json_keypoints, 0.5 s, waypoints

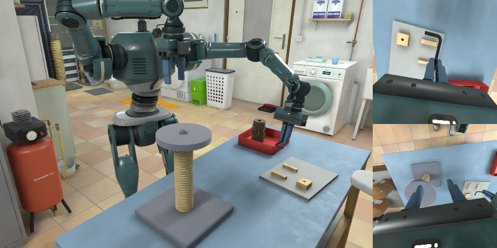R 455 -71 411, 0 0 -100, -42 91 0, 60. L 568 337 141, 4 -28 -96, -98 -19 1, 6. Base. Camera 1215 -468 587, -81 46 -36, 50 86 -1
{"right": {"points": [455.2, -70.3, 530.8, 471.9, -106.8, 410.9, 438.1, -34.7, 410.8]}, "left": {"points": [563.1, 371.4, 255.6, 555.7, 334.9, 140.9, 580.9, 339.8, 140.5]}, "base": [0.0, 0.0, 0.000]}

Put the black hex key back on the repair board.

{"right": {"points": [455.7, -70.4, 531.7, 472.8, -107.2, 412.0, 438.9, -35.0, 411.5]}, "left": {"points": [567.7, 384.5, 202.4, 563.0, 351.4, 86.8, 582.7, 355.1, 86.6]}, "base": [0.0, -0.1, 0.000]}
